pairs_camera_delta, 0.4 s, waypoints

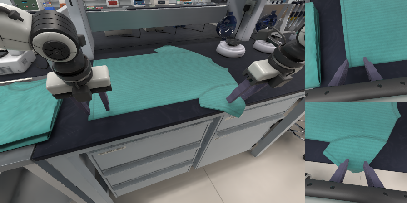R 310 -15 484, -10 49 86, 96 -19 21, 52. L -183 23 440, -10 49 86, 96 -19 22, 52. Base. Head -3 41. Camera 1192, 0 -75 -66

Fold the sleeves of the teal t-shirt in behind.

R: position x=+0 y=+11 z=+11 rotation rx=+0.1 ry=+0.0 rz=+0.0 | L: position x=+0 y=+11 z=+11 rotation rx=+0.1 ry=+0.1 rz=+0.0 | head pan=+0.1 tilt=-0.1
